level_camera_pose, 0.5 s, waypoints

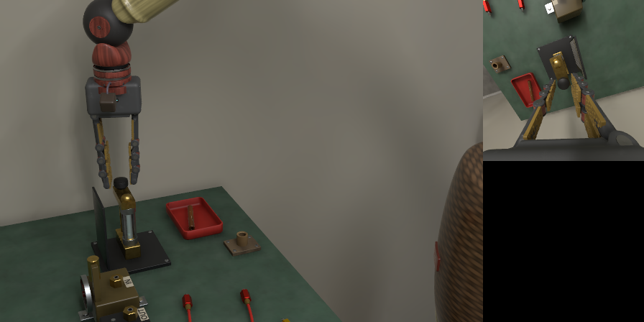R -217 497 1024, 0 100 -1, -99 0 -12, 34. Camera 654, 1 42 91, 100 -1 0
R446624506500600499401500488034

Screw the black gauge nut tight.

R446624506501600500464500407034
